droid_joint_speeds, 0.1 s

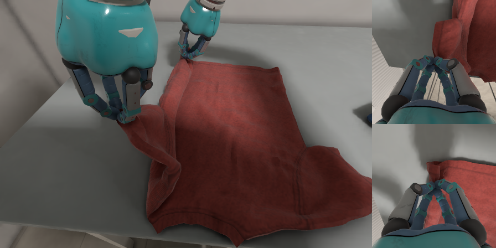R joints 83 20 -92 61 -88 46 18, 581 -2 53, 24 32 -92, -73 -57 -38, 0, tips 0 -6 124, 9 0 124, 0 4 122, -5 0 124. L joints 83 29 -85 116 -98 92 52, 317 87 104, 2 22 -98, 62 -77 -16, 1, tips 0 8 124, 8 0 125, 0 -6 125, -9 0 124. Torso joints 463. Base. Head 0 48. Camera 156 1 254, 67 0 -74, 0 -100 0

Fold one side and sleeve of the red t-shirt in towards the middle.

[-0.12, 0.13, 0.11, 0.05, 0.14, -0.03, -0.25, 1.00, 0.000, 0.000, 0.000, 0.000, 0.000, 0.000, 0.000, 0.000, 0.000, 0.000, 0.000, 0.000, 0.02, -0.33, -0.11, -0.27, -0.02, 0.10, 0.08, 1.00, 0.000, 0.000, 0.000, 0.000, 0.000, 0.000, 0.000, 0.000, 0.000, 0.000, 0.000, 0.000, 0.000, 0.000, 0.000, 0.00, 0.00, 0.00]
